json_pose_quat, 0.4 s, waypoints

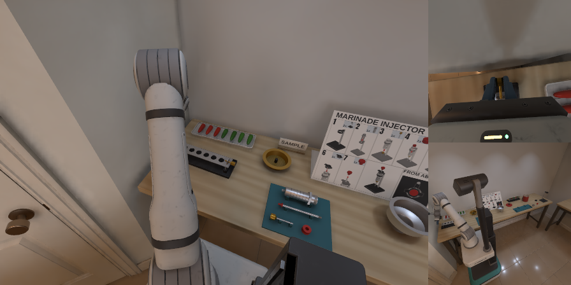R 418 -485 83, 34 -2 -94, -5 -100 0, 17. Base. Head -67 43. Camera -43 73 693, 28 -67 -68, -92 -39 0
{"arm": {"position": [0.418, -0.485, 0.083], "rotation": [0.004, 0.984, -0.023, 0.175], "gripper": 0.017}, "base": [0.000, 0.000, 0.000], "head": [-1.174, 0.751]}

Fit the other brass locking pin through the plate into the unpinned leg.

{"arm": {"position": [0.418, -0.484, 0.072], "rotation": [0.006, 0.984, -0.022, 0.177], "gripper": 0.000}}
